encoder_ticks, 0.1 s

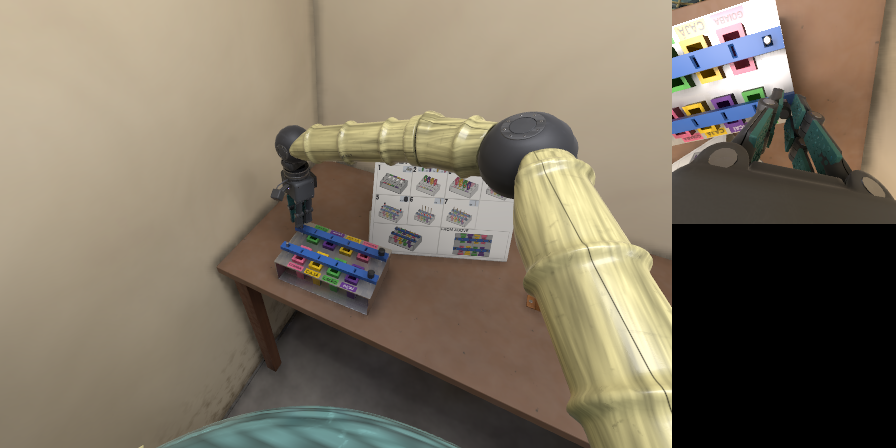R joints 99 -13 66 68 109 70 -70, 703 365 150, 0 0 -100, 56 83 0, 13. Torso joints 727. Base. Camera 126 30 778, 66 26 -71, 37 -93 0
3171,1898,2803,2827,3283,2841,1256,13,727,0,0,2048

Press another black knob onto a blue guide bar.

3166,1897,2799,2826,3279,2837,1256,7,727,0,0,2048
